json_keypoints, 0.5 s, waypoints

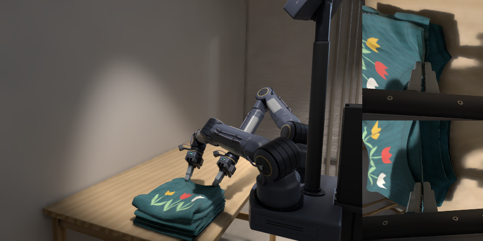R 384 -88 97, 25 68 -69, -1 -71 -70, 3. L 528 -89 100, 4 61 -79, 7 -79 -60, 3. Base. Camera -120 1161 604, 47 -87 -16, -88 -48 0
{"right": {"points": [353.9, -169.0, 180.6, 383.8, -79.6, 105.4, 383.7, -95.9, 89.5]}, "left": {"points": [523.1, -161.6, 195.0, 528.9, -98.0, 92.7, 527.4, -79.5, 106.8]}, "base": [0.0, 0.0, 0.000]}

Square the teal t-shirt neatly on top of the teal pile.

{"right": {"points": [357.3, -172.1, 164.8, 387.1, -83.3, 89.1, 386.9, -97.7, 74.8]}, "left": {"points": [522.6, -164.0, 178.7, 528.3, -99.0, 77.4, 527.0, -83.2, 89.5]}}
